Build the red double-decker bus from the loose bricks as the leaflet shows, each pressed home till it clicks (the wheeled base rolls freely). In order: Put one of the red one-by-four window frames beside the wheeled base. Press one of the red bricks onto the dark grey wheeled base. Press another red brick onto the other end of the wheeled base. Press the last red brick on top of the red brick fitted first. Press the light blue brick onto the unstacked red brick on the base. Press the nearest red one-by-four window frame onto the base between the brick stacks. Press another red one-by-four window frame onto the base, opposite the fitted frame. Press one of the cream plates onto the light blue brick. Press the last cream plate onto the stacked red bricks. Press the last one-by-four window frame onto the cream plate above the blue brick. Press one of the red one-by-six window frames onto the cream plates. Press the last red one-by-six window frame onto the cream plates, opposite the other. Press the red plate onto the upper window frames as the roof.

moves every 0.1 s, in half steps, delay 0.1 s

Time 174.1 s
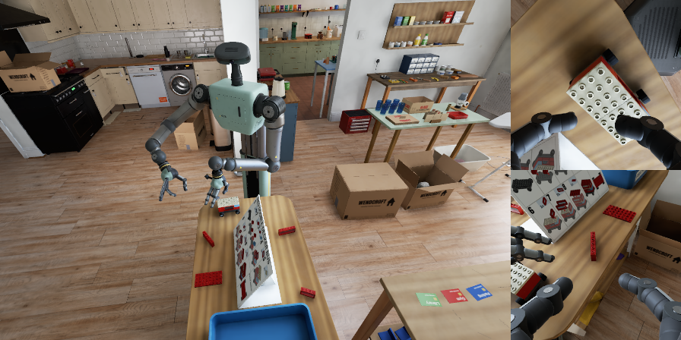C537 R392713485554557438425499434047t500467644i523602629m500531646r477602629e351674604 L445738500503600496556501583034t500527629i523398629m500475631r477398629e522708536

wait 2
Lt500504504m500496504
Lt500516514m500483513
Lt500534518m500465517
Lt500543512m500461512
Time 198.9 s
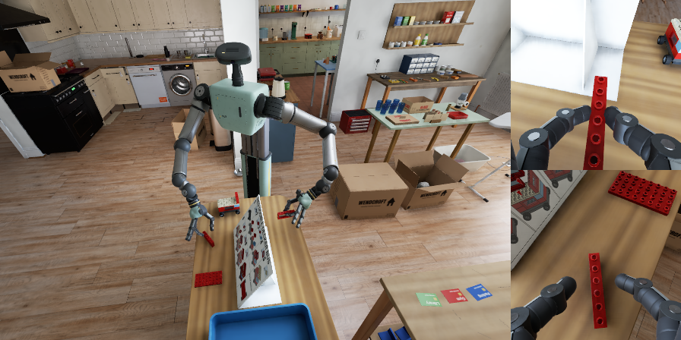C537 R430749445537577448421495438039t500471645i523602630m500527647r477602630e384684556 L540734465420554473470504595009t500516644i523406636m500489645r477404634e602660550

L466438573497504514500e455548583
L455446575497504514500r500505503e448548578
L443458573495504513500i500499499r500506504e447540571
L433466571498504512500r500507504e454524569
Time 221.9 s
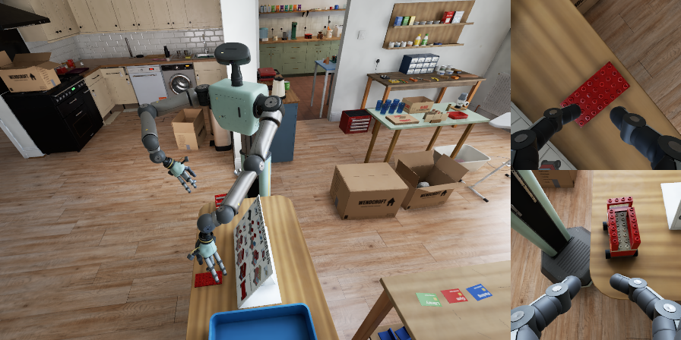C537 R407707507562577516520505402029t500475645i523601631m500522647r477601631e344631565 L439740392485597482421500562030t500524644i523397629m500477646r477397629e496661472

R502516502e503514493 Le498512498
R502522502e503524494 L503496507e501520496
R502526502e503530494 Le501522496
R502530502e503534494 L503496505e499524496
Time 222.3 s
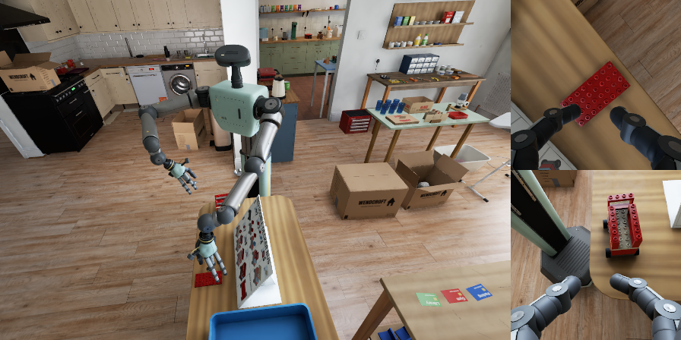C537 R407710507562577516520505402029t500475645i523601631m500522647r477601631e344634565 L439740392485597482421500562030t500524644i523397629m500477646r477397629e497665472

R502536502e503538494 Le497526495
R500538502e503538494 Le497526493
R502538502e503538494 Le495526493
R502534502e503538494 L503496505e495524495
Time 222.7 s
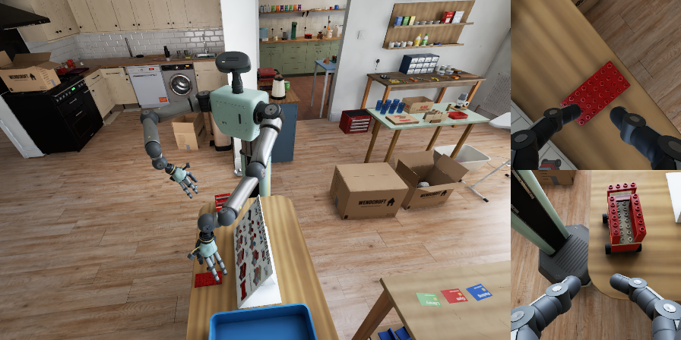C537 R407719507562577516520505402029t500475645i523601631m500522647r477601631e344642565 L439740392485597482421500562030t500524644i523397629m500477646r477397629e498672471

R502530502e503534494 Le495520495
R502526502e503528494 L501498504e493514495
R502520502e503522493 Le495508495
R502514500e503516493
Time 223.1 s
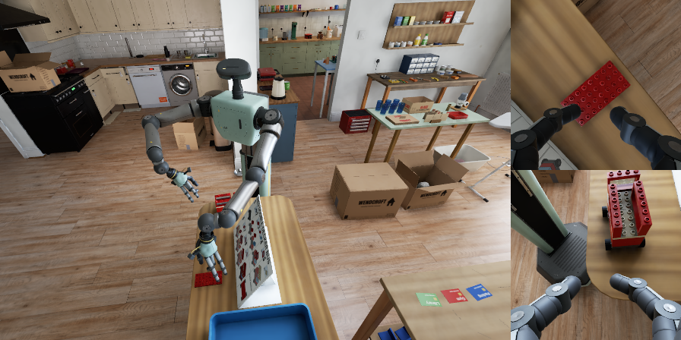C537 R407726507562577516520505402029t500475645i523601631m500522647r477601631e344649565 L440740392485597482421500562030t500524644i523397629m500477646r477397629e498678471

hold
hold
hold
hold
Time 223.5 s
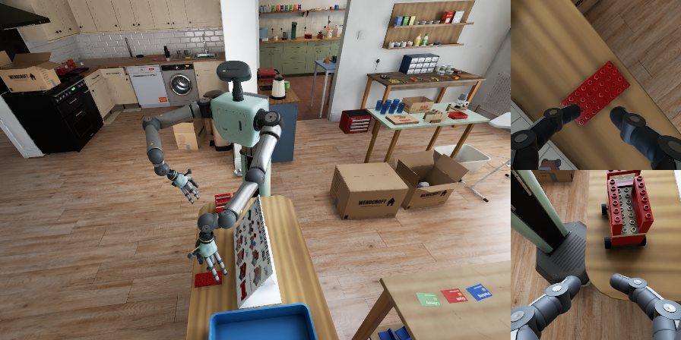C537 R407728507562577516520505402029t500475645i523601631m500522647r477601631e344651565 L439739392485597482422500562030t500524644i523397629m500477646r477397629e497679470

hold
Lt500506503m500495502
Lt500521505m500480504
Lt500538504m500464503
Lt500544499m500459499
Lt500534497m500466496
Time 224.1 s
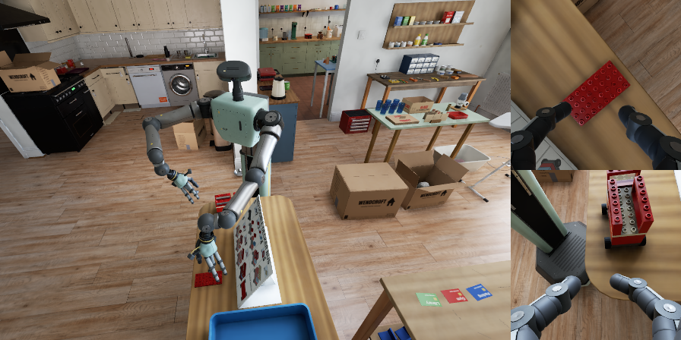C537 R407728507562577516520505402029t500475645i523601631m500522647r477601631e344651565 L439740392485597482421499562061t500539649i523397629m500460651r477397629e497679470

hold
Lt500513496
hold
L503498505t500503499m500500499
